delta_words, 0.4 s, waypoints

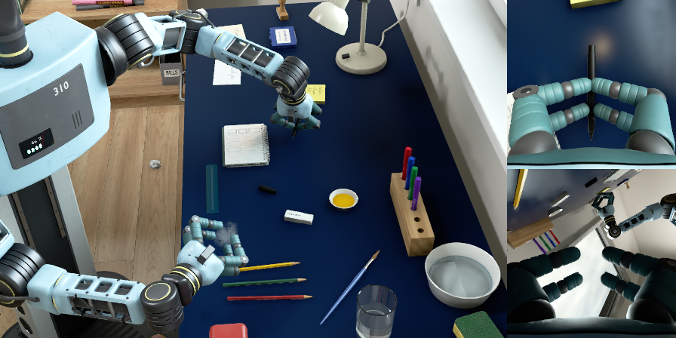R -91 1020 977, 48 10 87, -76 -46 47, 22, tips 19 -19 109, 19 19 109, -19 19 109, -19 -19 109. L 67 1123 1446, 10 91 40, 97 1 -25, 0, tips 19 6 109, 19 -7 108, -19 -10 109, -19 10 109. Camera 1150, -3 66 75, 100 4 0

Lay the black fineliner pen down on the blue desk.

R right 23 up 1 away 19 tipnear 2 ccw 2 tipright 2t500500500i500500500m500500500r500500500 L left 30 up 50 near 118 tipnear 23 ccw 5 tipleft 11t500499499i500502499m500504498r500496498
